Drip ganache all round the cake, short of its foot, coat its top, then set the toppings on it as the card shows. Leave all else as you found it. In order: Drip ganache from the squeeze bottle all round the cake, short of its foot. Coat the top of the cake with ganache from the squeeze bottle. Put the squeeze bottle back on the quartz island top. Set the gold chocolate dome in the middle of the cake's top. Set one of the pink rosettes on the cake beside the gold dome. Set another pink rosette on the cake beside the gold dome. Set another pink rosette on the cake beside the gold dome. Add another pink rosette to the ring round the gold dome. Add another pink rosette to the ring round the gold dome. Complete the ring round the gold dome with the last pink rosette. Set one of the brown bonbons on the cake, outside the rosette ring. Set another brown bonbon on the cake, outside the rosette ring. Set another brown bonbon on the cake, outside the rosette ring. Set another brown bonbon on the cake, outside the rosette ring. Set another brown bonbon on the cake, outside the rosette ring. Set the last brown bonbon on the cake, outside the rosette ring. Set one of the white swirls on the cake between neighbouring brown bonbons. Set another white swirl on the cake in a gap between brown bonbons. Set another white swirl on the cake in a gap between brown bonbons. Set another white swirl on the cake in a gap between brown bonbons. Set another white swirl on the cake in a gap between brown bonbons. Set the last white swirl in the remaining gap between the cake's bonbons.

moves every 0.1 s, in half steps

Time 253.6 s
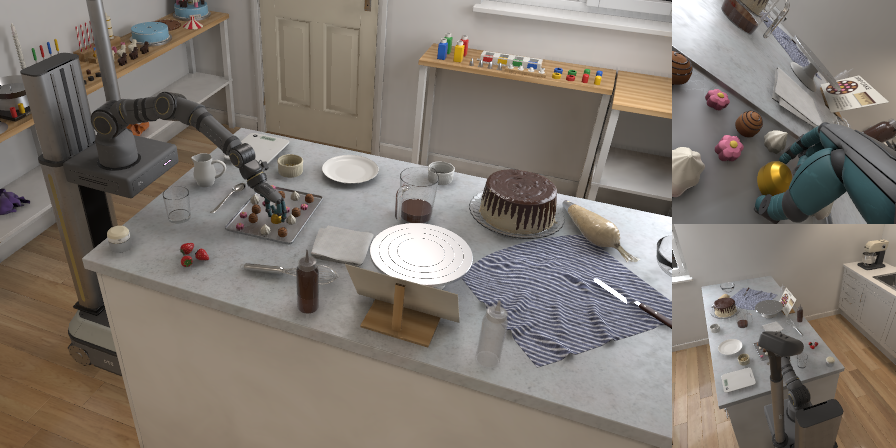C535 R455788673507600495577491437027t513512604i513567605m505537562e368724734

hold
Rt500503500i500498500
Rt500505500i500495500
hold
Rt500505500i500496500
Rt500504500i500496500
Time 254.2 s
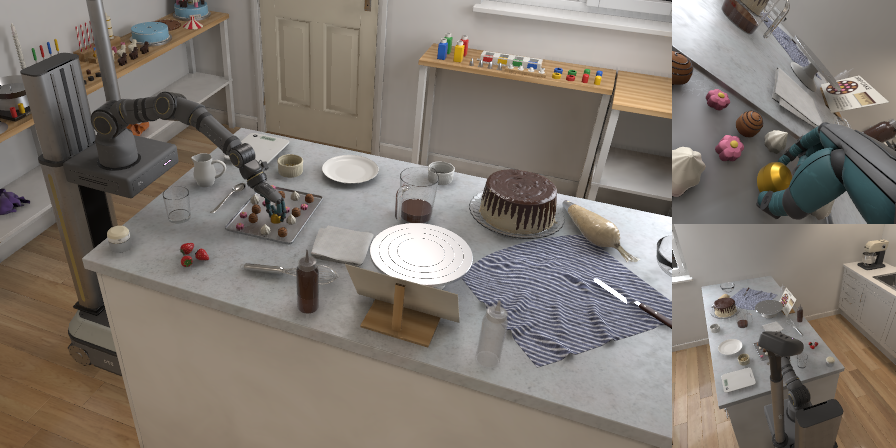C535 R455788673507600495577491437020t513517605i513562605m505537562e368724734

Rt499500500i499500500
Rt500503499i500496499m500500499
Rt500504499m501500497
Rt500505499i500495499
Rm500500497
Rm500500497
Ri501495500
Rt500505500m500500498
